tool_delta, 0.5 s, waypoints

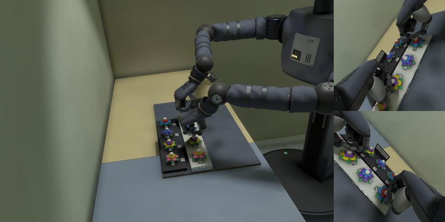R 26 600 1046, 0 100 0, -94 0 -35, 0, tips 18 38 106, 19 52 108, 7 44 74, -10 41 66, -22 39 59. L 43 601 865, 0 100 0, 91 0 -42, 0, tips 17 -39 105, 20 -52 107, 7 -44 65, -10 -42 58, -21 -41 53. Camera 667, -5 49 87, 100 9 0

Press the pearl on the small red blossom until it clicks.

R500499516500500500501t500506497i500495497m500500498r500500498l501500498 L500500500500500500501t502489493i501509493m500500499r500499499l500499499
